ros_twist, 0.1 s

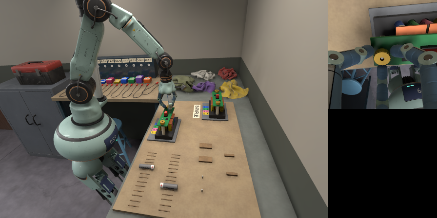R 374 136 969, 1 0 -100, -59 -80 -1, 29, tips 0 -23 146, 19 11 146, -20 11 146. Base. Camera 570 -714 1455, -22 84 -50, 97 20 -9

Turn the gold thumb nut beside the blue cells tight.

twist: {linear: {x: 0.004, y: -0.001, z: 0.005}, angular: {x: 0.00, y: 0.00, z: 2.08}}
gripper: {position: 0.031}
thumb: {thumb_x: 0.000, thumb_y: 0.000, thumb_z: 0.000}
index: {index_x: 0.000, index_y: 0.000, index_z: 0.000}
middle: {middle_x: -0.008, middle_y: 0.008, middle_z: 0.010}
cmd_vel: {linear: {x: 0.000, y: 0.000}, angular: {z: 0.00}}
